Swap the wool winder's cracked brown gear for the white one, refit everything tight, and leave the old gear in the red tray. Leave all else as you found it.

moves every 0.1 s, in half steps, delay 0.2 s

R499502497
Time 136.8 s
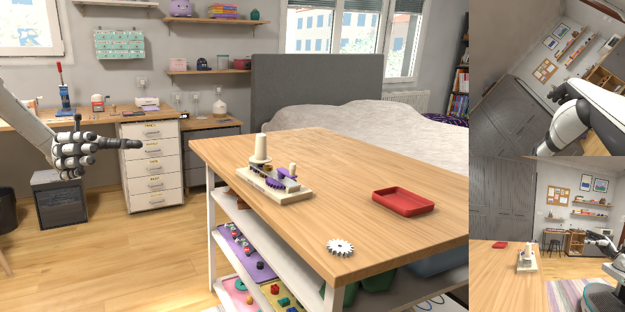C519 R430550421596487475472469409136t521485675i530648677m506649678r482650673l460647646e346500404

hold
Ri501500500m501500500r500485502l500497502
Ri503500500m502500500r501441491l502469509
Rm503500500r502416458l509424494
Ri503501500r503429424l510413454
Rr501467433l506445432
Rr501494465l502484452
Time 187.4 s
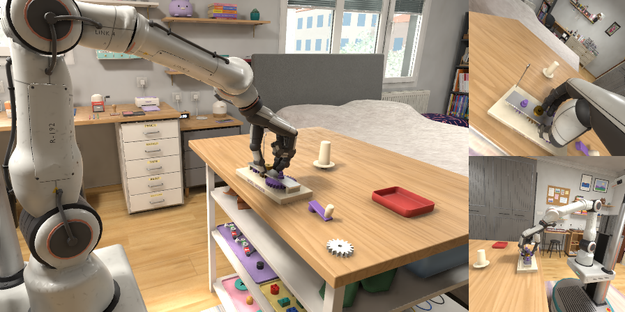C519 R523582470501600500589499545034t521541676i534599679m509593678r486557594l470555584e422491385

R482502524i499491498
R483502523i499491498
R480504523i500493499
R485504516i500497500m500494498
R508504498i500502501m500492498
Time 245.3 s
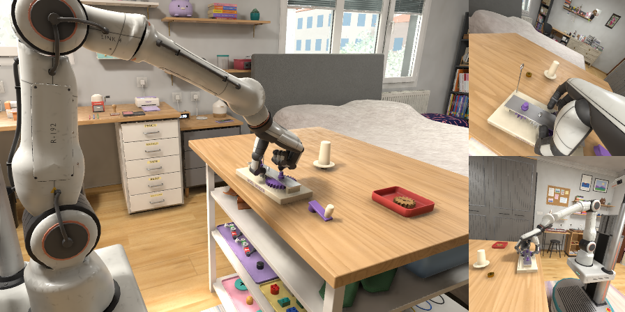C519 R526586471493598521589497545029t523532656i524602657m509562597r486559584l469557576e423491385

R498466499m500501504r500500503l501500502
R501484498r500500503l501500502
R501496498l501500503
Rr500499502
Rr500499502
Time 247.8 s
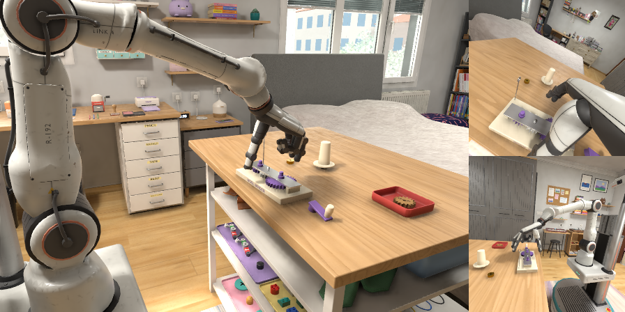C519 R526577472493598521589497545136t522485675i534649677m509649678r486557594l469555585e421491383

R512482529497494498500t500516501i500486500m500488500
R513480532498494496500t500514500i500489500m500488500
R513484532497494498500t500514500i500488500m500488500
R514482533497492498500t500515500i500487500m500488500
R514486533498492499500t500514500i500488500m500488500
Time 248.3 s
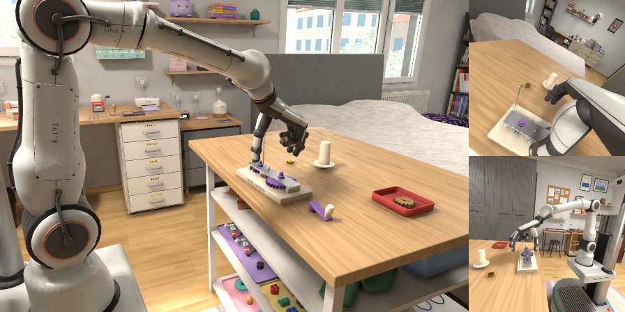C519 R530572479494598517587497549103t522507676i534629678m509632678r486557594l469555585e427492388

R514488533499494497500t500512500i500488500m500488500
R514492533498494496500t500509500i500488500m500488500
R514494533498494496500t500508500i500488500m500488500
R515494536497494498500t500508500i500488500m500488500
R515496536497494498500t500508500i500488500m500488500
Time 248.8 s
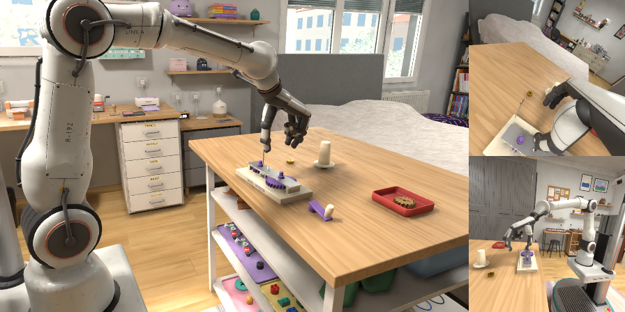C519 R534569489495599513583497555065t522525676i534609678m509613678r486557594l469555585e434494394

R513500535498494496500t500508500i500490500m500488500
R514502533499494497500t500508500i500495500m500490500
R516502534499494497500t500502500i500497500m500495500
R516506534497492498500t500502500m500497500
R513508535497492498500t500503499i500497499m500498499r500500499
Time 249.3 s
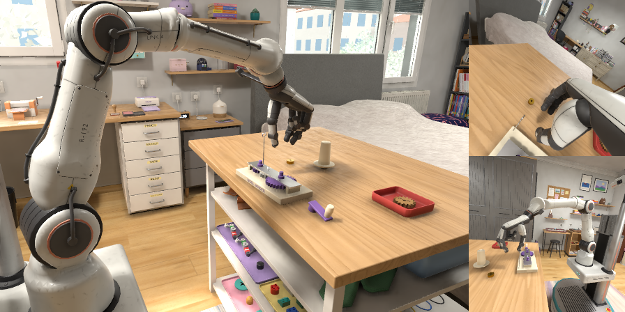C519 R539568499496599510580498560039t522536676i534596678m509596678r486557594l469555585e441497401

R514512533498494496500t501516496i499491498m500492497r500501496l501501497
R513514532498494496500t500501500i500499500m500499500r500501500l501500500
R513518532499494497500t501511498i499495499m500495499r500500498l501500498
R514520530499494497500t499492502i501506501m500504502r500500502l500500502
R513522527497494498500l500500501
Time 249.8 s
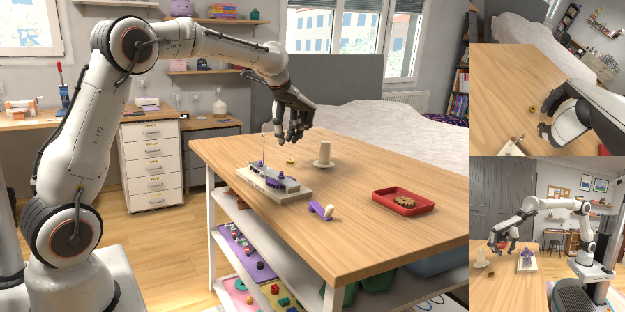C519 R543571507497600506576499565027t522543675i533591677m509592677r486558592l470556583e448502409

R512522526497494498500t499492502i501505501r500500502
R512526526498494496500
R512526526498492496500
R510526525499492497500
R509524523499494497500
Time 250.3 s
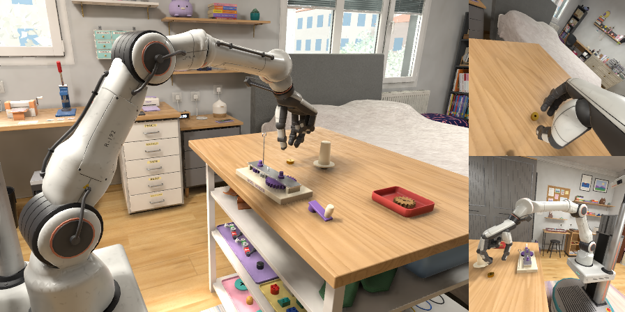C519 R547577515499600502572499570036t521538677i534595678m509595678r486557594l470556585e454508417

R507520519498496499500
R504512509
R502504501501500498500
hold
hold
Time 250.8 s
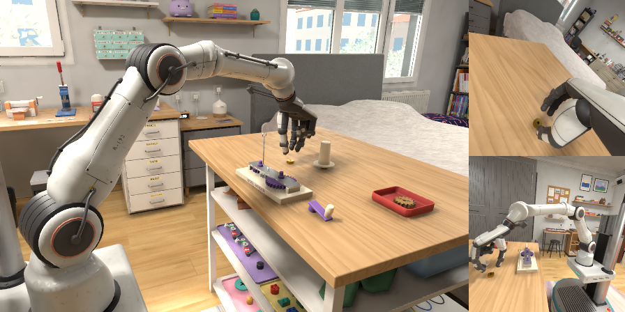C519 R549582521500600500569500573036t521538677i534595678m509595678r486557594l470556585e457512420

hold
R502512497
R502526497
R502538497
R501538498
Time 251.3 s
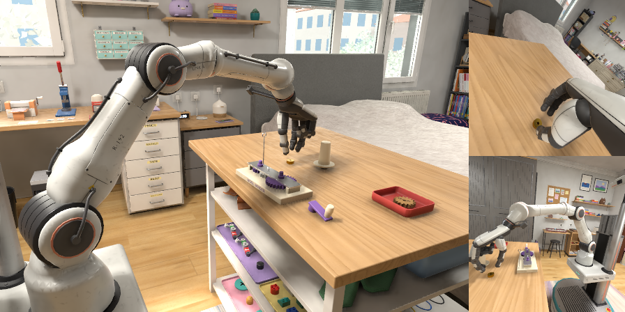C519 R549585521500600500569500573036t521538677i534595678m509595678r486557594l470556585e457512421

R501530498
R499522497
R499514497
R499514497
hold
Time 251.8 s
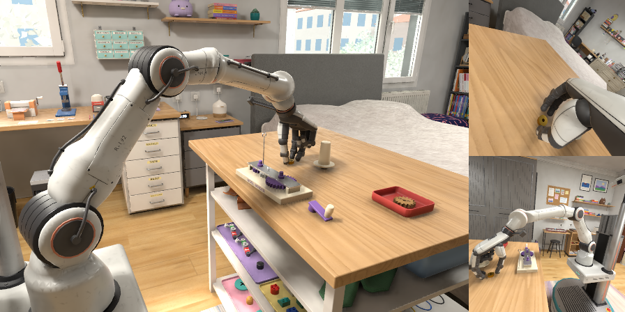C519 R549593521500600500569500573036t521538677i534595678m509595678r486557594l470556585e458513421

hold
Rt500503500i500498500m500497500
Rt500506500i500496500m500495500
hold
Rt500506500i500495500m500495500
Rt500507499i500496500m500495500
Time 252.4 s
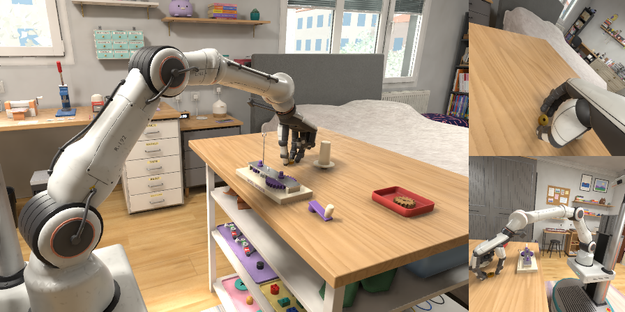C519 R549593521500600500569500573030t521540677i534591678m509590678r486557594l470556585e458513421

Rt500507499i500495500m500495500
Rt500507499i500495500m500495500
Ri500495500m500495500
Rt500501500i500495500m500500499
Rt500505499i499499500m500498499
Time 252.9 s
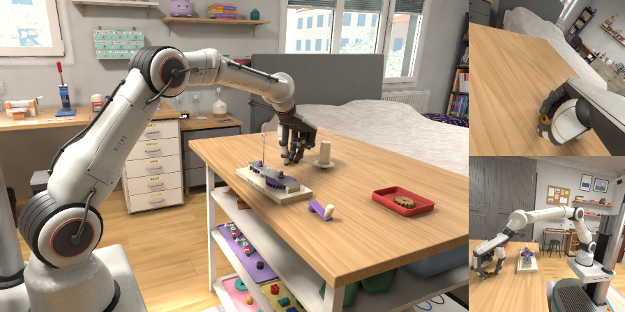C519 R550592521500600500569500573021t521542677i534585678m509584679r486557594l470556585e458513421

Rt501512497i499497499m500496498r500500497l500500497
Rt502518495i498495498m500492497r500500496l501500496
Rt502519495i499493498r500500496l501501496
Ri499492497m500492497r500500496l501501496
Rr500500496l501501496
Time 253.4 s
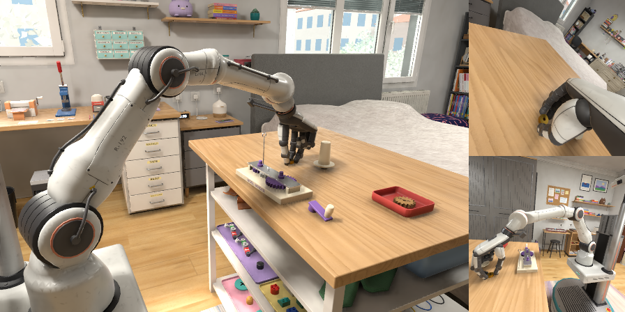C519 R550593521500600501569499573019t521544677i534584678m509584678r486557590l470556581e458513421

Rt501518495r500500496
R498506499m499492497r500501496l500501497
R498498499r500501496l500501497
R499488497
R499478497r499501497l500501497
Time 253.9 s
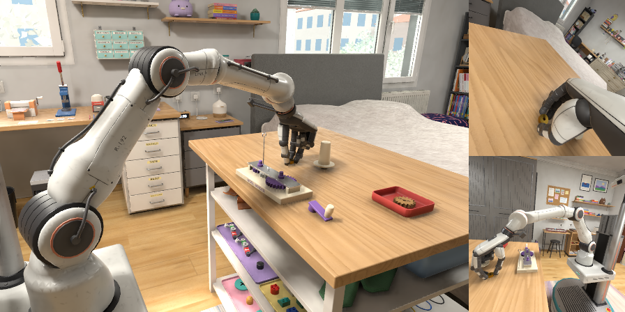C519 R550593521500600500569500573018t521544677i534584678m509583678r486558584l470558576e458513421

R499476497
R499484497r499502498l500501498
hold
hold
Rr500502498
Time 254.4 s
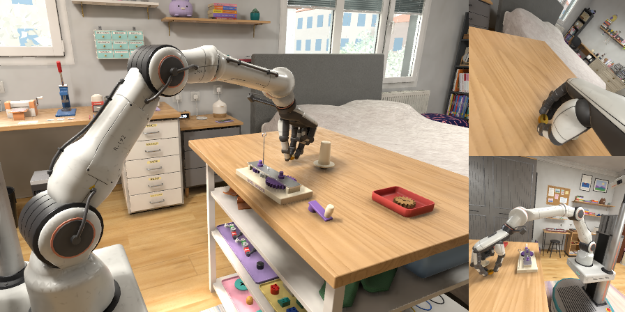C519 R550588521500600500569500573018t521545677i534584678m509583678r486560580l469559572e458512421

R498500496
R491496485
R482492469
R473484449500498500500
R464480434
R457476423
R454476416499498502500
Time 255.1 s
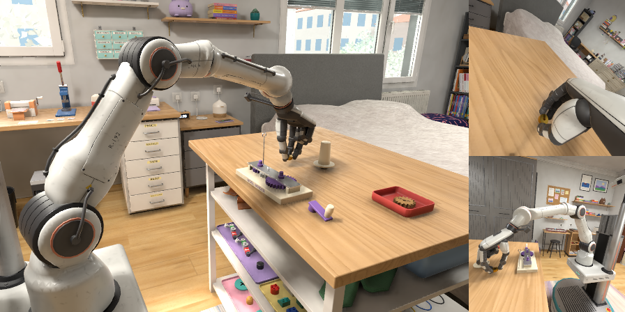C519 R545586513501600500568499573018t521545677i534584678m509583678r486561579l469559572e451505413

R452476412
R451474414499496502500
R451474414
R455476419
R462482430496498502500
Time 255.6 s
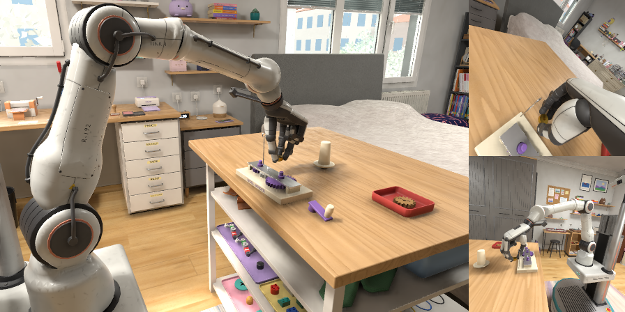C519 R531579488501600501567498574018t521545677i534584678m509583678r486561579l469559572e434494395

R471488446
R481500467
R490512482
R497514493
hold
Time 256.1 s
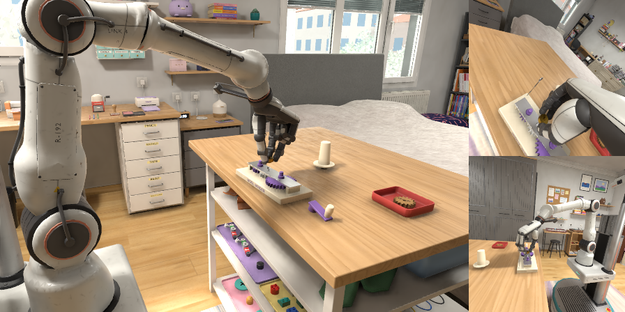C519 R524577476501600501566499575018t521545677i534584678m509583678r486561579l469559572e425492387

R498500499499500502500
R498500499
hold
hold
hold
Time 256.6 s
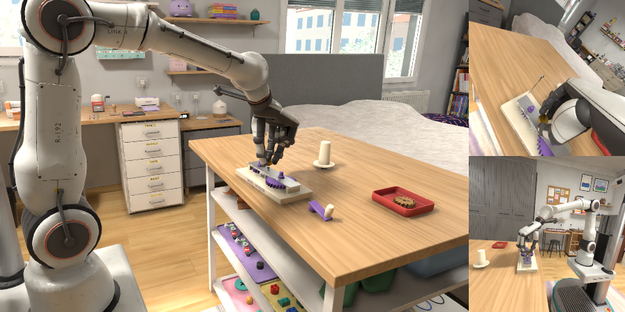C519 R524578476500600500566500575018t521545677i534584678m509583678r486561579l469559572e426492387

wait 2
R499502497
R500506496
R502510497503498499500
R501512498
R499512497500500500500
R499512497
R498508499
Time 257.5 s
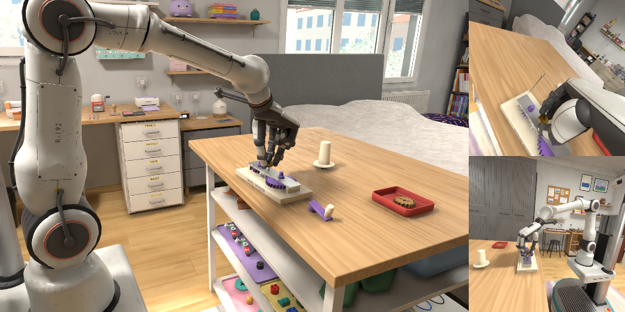C519 R524580475500600501566500576018t521545677i534584678m509583678r486561579l469559572e426492387

R498504499
Rt501515496i498493498m500493497
Rt501512497i498494498m500494498
hold
R499502497500510500500i499494498
R498502496500528500500
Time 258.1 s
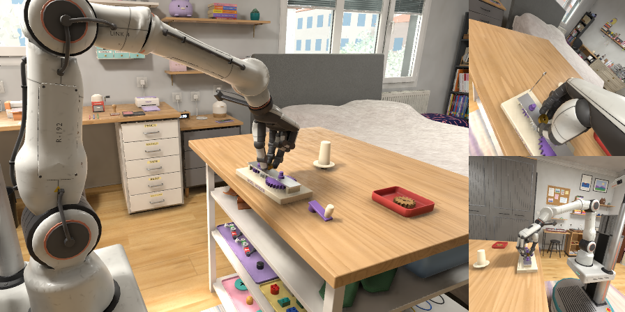C519 R524581475500600500566500575019t521544677i533585678m509584678r486561579l469559572e427492388

R498502496500542500500t501513496
R499502497498546499500t501515496i499493498m499492497
R499502497498546499500t501516495i498491497
R499502497498548499500t501517495m499491496
R499502497498550499500
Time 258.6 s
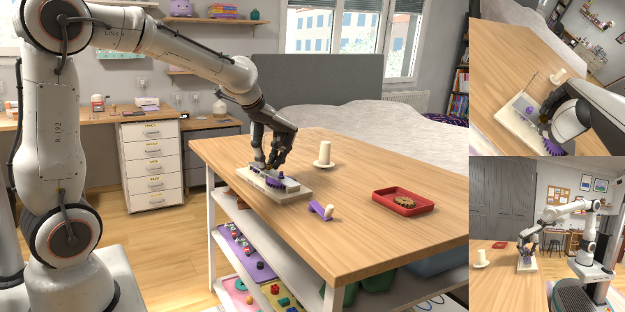C519 R524581475500600501588500548018t521545677i534585678m508584678r486561579l469559572e424492387

R499500497498554499500
R499500497498566499500
R499500497498580499500
R501500498498588499500
R499500497498584499500
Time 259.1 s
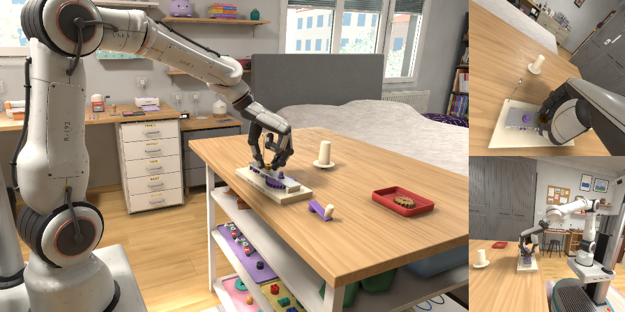C519 R524581475500600501598500482018t522545677i534585678m508583678r486561579l469559572e428493394

R499500497497550501500
R501500498497518501500
hold
hold
R499502497t500513497i499494498m500495498
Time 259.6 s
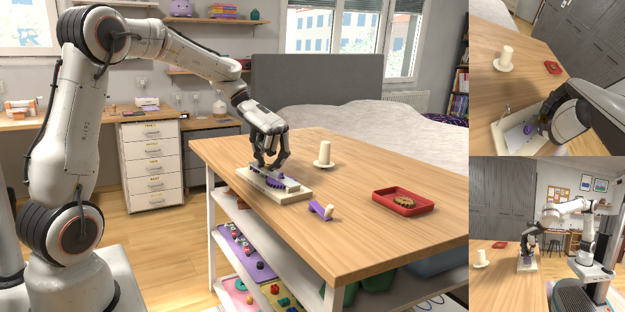C519 R524581475501600500588499452018t522545677i533585678m508583678r486561579l469559572e434496404

Rt500504499i500498499m500498499
Rt500499500i500501500m500501500
Rt500499500i500501500m500501500
Rt500498500i500502500m500502500
R499502497502494501500t500498500i500502500m500503500
R502502497502468501500t500495500i500506500m500507500r500499502l500499502
R500502496500440500500t500497500m500508500
R499502494500426500500t500499500r500497509l501497507
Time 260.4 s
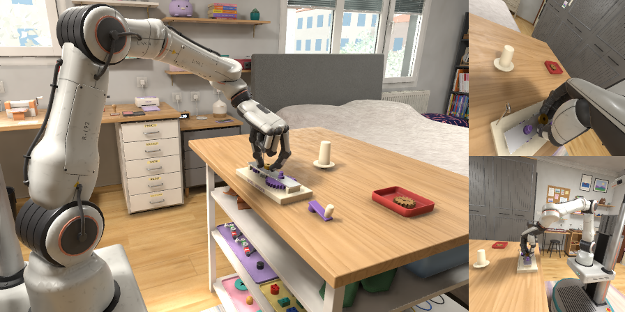C519 R524582475500600500592500461027t521540677i534589678m508587678r486561580l469559572e432495402

R498502496502426501500i500502500m501503500r500498506l501498505
R499500497503430499500r500496506l501497505
R499500497503436499500t500501500r500498505l501498504
R499500497503446499500
R500500500503462499500r500500503
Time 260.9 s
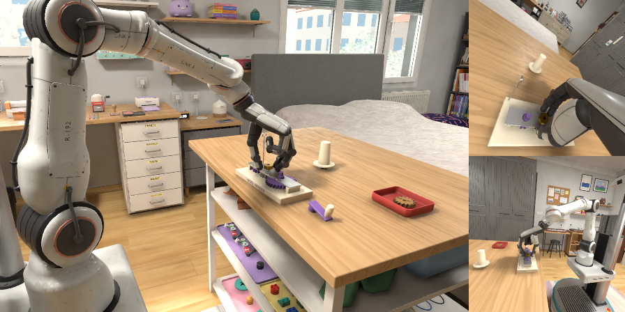C519 R524582475500600499598500521033t521539677i534593678m509593678r486557588l469555579e425492390

R513500499503476499500r500501502l501501502
R538502489502490501500r500501502
R539502487l500501502
R511500498t500503499
R486500507t500504499r500500501
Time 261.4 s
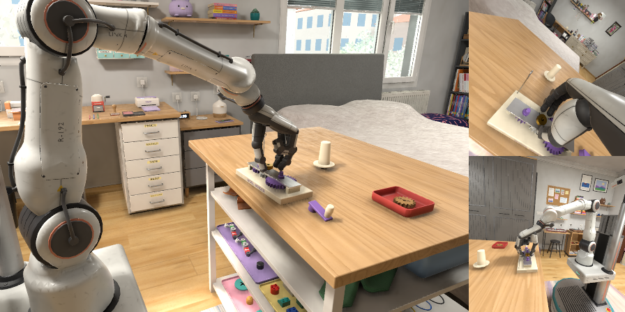C519 R529582474499600500589501545036t521536677i534593678m509593678r486557593l470555584e427492390

R478500517t501505499
R480500523t503505499
R487502527t505505499
R495502530t506507499
R503500528t506509499
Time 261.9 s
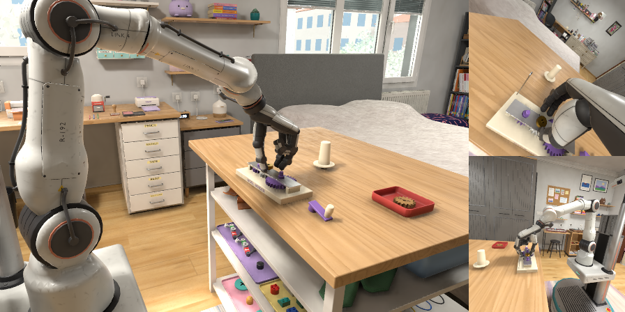C519 R526582477500600500589500545037t517536677i534593678m509593678r486557594l470555584e427492390

R489500514t504510498
R455500488t501509498
R449500472t499504499
R480498473t497497501
R505502474t497495501
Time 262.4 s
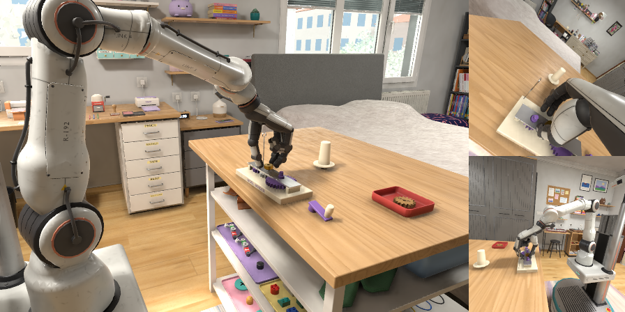C519 R519582479501600500589499545030t524545675i534593678m510598679r486557594l470555584e423492387

R511504472m499491497
R511504472m499490497
R511504472m499489497
R508504469m499491497
R507504467i498494499m499494498
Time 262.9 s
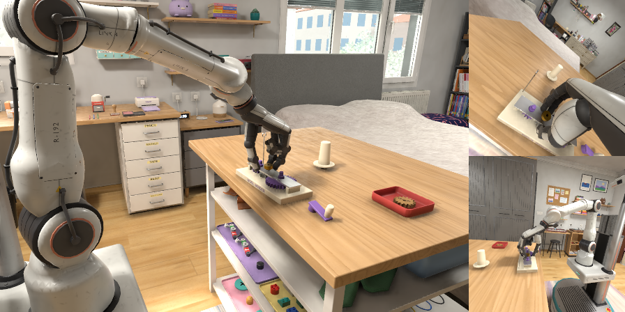C519 R522582473500600501589500545034t521540676i535598679m509593678r486557594l470555584e422491385

R521504482i498491498m500501500
R545504515i498488498m500504502
R544504531i499491498m501505502
R512502522i500499500
R484500514i501503501
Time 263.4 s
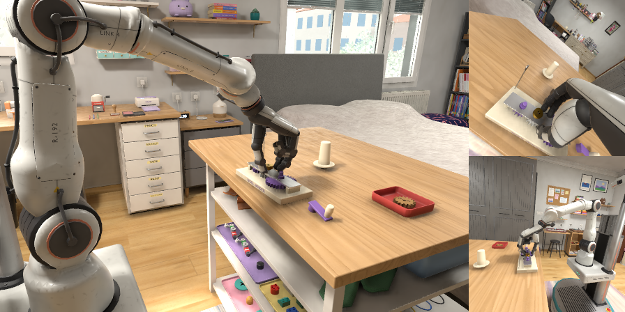C519 R530582473499600500589501545030t521539676i533590677m509592678r486557594l470555584e427492389

R478500517t503502500
R482500521t505502500
R487500527t506504500i500501500
R494500527
R502500527t505508499
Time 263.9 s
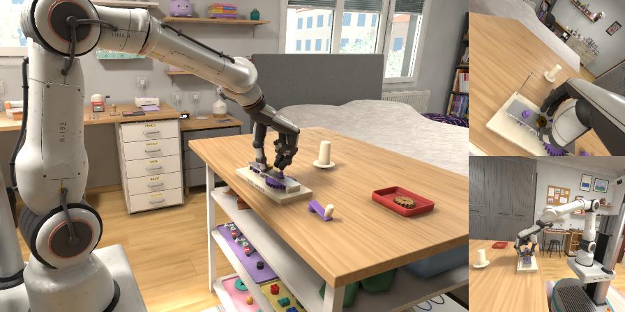C519 R526582478500600500589500545037t519535677i534592678m509593678r486557594l470555584e427492390

R490500512t503509499
R455500488t501508499
R449500472t498502500
R478500474t497498500
R506504475t497497500
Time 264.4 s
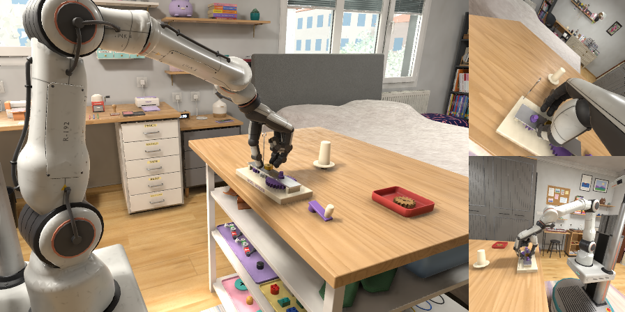C519 R520582480500600500589500545029t525543676i534593678m509594678r486557594l470555584e423492387

R511504472m499492498
R511502469t499498500m498491497
R511502469m498490497
R511504469m499491497
R507504467i498494499m500495498
